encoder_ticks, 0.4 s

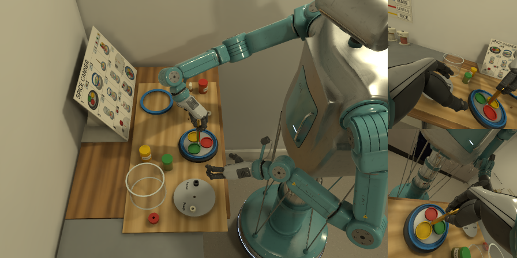R joints 59 12 -54 58 86 -101 -101, 448 -79 138, -2 4 -100, -75 66 4, 3, tips 15 38 124, 24 57 125, 6 56 125. L joints -12 27 -31 131 -16 -47 100, 376 93 152, 41 -71 -57, -86 -50 0, 80, tips 15 0 125, 21 -94 126, 4 -94 125. Torso joints 438. Base. Camera 478 749 1180, -1 -62 -79, -100 3 -1
2718,2185,1437,2703,3031,901,899,3,15,38,124,24,57,125,6,56,125,1906,2354,1696,3539,1869,1517,3189,80,15,0,125,21,-94,126,4,-94,125,438,0,0,2048

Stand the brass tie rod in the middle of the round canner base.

2712,2182,1439,2681,3032,908,874,0,16,50,120,22,50,123,6,51,122,1906,2354,1695,3539,1868,1517,3189,80,16,0,125,21,-94,126,4,-94,125,438,0,0,2048
